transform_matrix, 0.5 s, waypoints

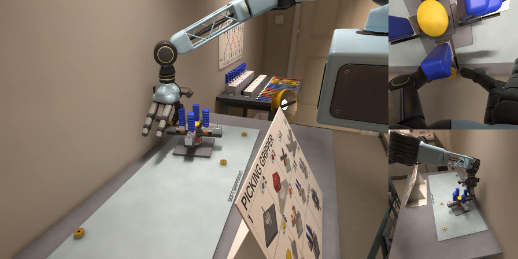R 687 -207 113, 1 0 -100, -1 100 0, 29, tips 0 -28 158, 30 124 157, 0 24 160, -30 124 157. Camera 173 515 505, 44 -79 -43, -88 -47 -4
matrix: -1.000 -0.015 0.007 0.687 -0.015 1.000 0.001 -0.207 -0.007 0.001 -1.000 0.113; gripper: 0.029; thumb: 0.000 -0.028 0.158; index: 0.030 0.124 0.157; middle: 0.000 0.024 0.160; ring: -0.030 0.124 0.157

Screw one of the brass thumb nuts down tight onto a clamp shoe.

matrix: -1.000 -0.016 0.007 0.705 -0.016 1.000 0.004 -0.218 -0.007 0.004 -1.000 0.114; gripper: 0.032; thumb: 0.000 -0.029 0.158; middle: 0.000 0.027 0.160
